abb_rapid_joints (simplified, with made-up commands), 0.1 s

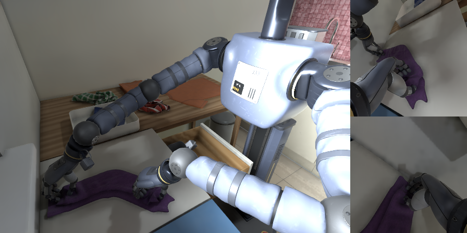R joints 65 11 -65 49 35 -58 41, 743 -102 142, 0 0 -100, 100 -1 0, 19, tips 16 37 121, 21 72 125, 4 69 124, -13 70 121, -28 73 110. L joints 66 37 -88 105 58 -47 17, 496 29 143, 0 -1 -100, -55 83 0, 42, tips 15 -19 125, 21 -75 125, 4 -75 125, -12 -76 121, -28 -77 109. Torso joints 669. Base. Camera 648 402 677, -44 -73 -52, -86 51 2
T_ROB_R: MoveAbsJ [64.7,11.2,-64.9,49.5,35.2,-58.0,41.1], v10, fine, tool0;
T_ROB_R: g_MoveTo 18.9;
T_ROB_R: Set_thumb [16.1,36.6,121.3];
T_ROB_R: Set_index [20.7,71.8,124.7];
T_ROB_R: Set_middle [3.9,69.2,124.3];
T_ROB_R: Set_ring [-12.8,70.4,121.3];
T_ROB_R: Set_little [-27.6,72.5,109.6];
T_ROB_L: MoveAbsJ [66.5,36.5,-88.1,104.7,58.4,-47.1,17.3], v10, fine, tool0;
T_ROB_L: g_MoveTo 41.8;
T_ROB_L: Set_thumb [15.1,-18.6,124.6];
T_ROB_L: Set_index [21.1,-75.3,125.4];
T_ROB_L: Set_middle [4.1,-75.5,125.5];
T_ROB_L: Set_ring [-12.4,-75.9,121.4];
T_ROB_L: Set_little [-28.0,-77.5,109.1];
Set_torso [668.9];
Set_base [0.0,0.0,0.0];

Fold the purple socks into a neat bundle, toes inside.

T_ROB_R: MoveAbsJ [64.8,10.9,-64.9,48.8,35.3,-57.8,40.9], v30, fine, tool0;
T_ROB_R: g_MoveTo 23.4;
T_ROB_R: Set_thumb [15.1,31.5,123.4];
T_ROB_R: Set_index [20.8,72.2,124.7];
T_ROB_R: Set_middle [3.9,68.2,124.5];
T_ROB_R: Set_ring [-12.8,67.6,121.3];
T_ROB_R: Set_little [-27.5,69.7,109.6];
T_ROB_L: MoveAbsJ [67.3,37.0,-89.3,105.0,58.5,-46.3,17.8], v50, fine, tool0;
T_ROB_L: Set_thumb [14.8,-18.4,124.7];
T_ROB_L: Set_index [21.1,-75.7,125.5];
T_ROB_L: Set_middle [4.1,-75.5,125.3];
T_ROB_L: Set_ring [-12.4,-75.2,121.5];
T_ROB_L: Set_little [-27.9,-77.5,109.1];
Set_torso [670.3];
